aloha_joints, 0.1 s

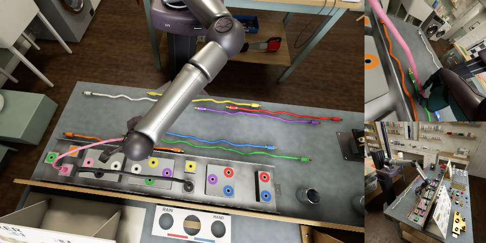R joints -28 92 -72 62 52 93 115, 555 -81 894, -5 7 -100, -83 -55 0, 9, tips 15 30 124, 15 64 126, 6 43 74, -10 40 66, -21 39 60. Torso joints 804. Base. Camera 754 101 1506, -41 -5 -91, -13 99 1
[-0.483, 1.611, -1.255, 1.081, 0.903, 1.621, 2.012, 0.09, 0.015, 0.030, 0.124, 0.015, 0.064, 0.126, 0.006, 0.043, 0.074, -0.010, 0.040, 0.066, -0.021, 0.039, 0.060, 0.804, 0.000, 0.000, 0.000]

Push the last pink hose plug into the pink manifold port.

[-0.484, 1.612, -1.254, 1.081, 0.904, 1.621, 2.011, 0.08, 0.015, 0.032, 0.124, 0.015, 0.062, 0.126, 0.005, 0.043, 0.075, -0.010, 0.040, 0.067, -0.021, 0.039, 0.060, 0.804, 0.000, 0.000, 0.000]
